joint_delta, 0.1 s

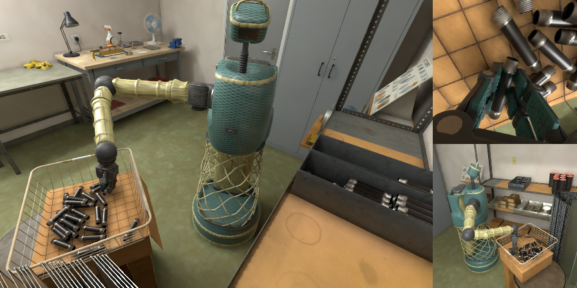R joints 102 81 64 120 74 83 34, 575 -515 783, 2 -21 -98, 12 -97 21, 21. Torso joints 569. Base. Camera 1150 143 1587, -79 -18 -58, -26 96 6

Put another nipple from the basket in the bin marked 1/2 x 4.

R530517514521503519501479 B500500500
